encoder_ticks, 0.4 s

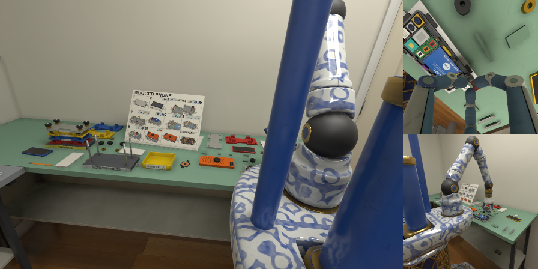R joints 1 30 -6 129 8 20 50, 410 -41 61, 2 -1 -100, 44 -90 1, 14, tips 0 -15 132, 14 8 132, -12 7 132. Torso joints 589. Base. Camera -400 273 504, 92 6 -40, 9 -100 5
2059,2393,1977,3520,2143,2271,2617,14,0,-15,132,14,8,132,-12,7,132,589,0,0,2048

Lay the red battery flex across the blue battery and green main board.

1911,2393,1984,3582,2161,2214,2714,11,0,-14,132,11,7,131,-11,7,131,589,0,0,2048
